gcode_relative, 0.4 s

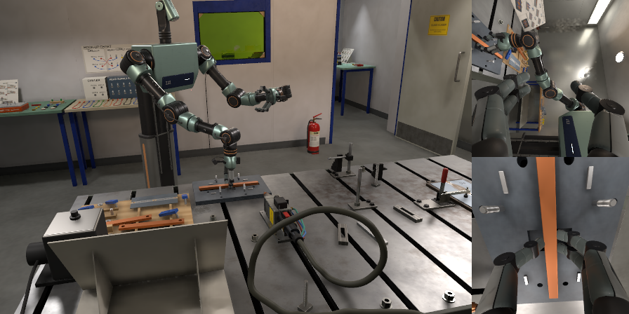R 590 -159 35, -5 -2 -100, -76 65 2, 14, tips 0 -16 145, 12 15 146, -12 15 146. L 547 144 370, -6 -100 -4, -7 -3 100, 64, tips 0 41 146, 12 -40 147, -12 -40 147. Base. Camera 1552 -1293 707, -59 73 -34, 78 62 -4

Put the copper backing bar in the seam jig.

T1 G91 G1 X3.0 Y3.2 Z-2.0 A0.4 B0.0 C0.0 S0.2
T2 G91 G1 X-0.1 Y-0.3 Z0.1 A0.0 B0.0 C0.0 S63.9
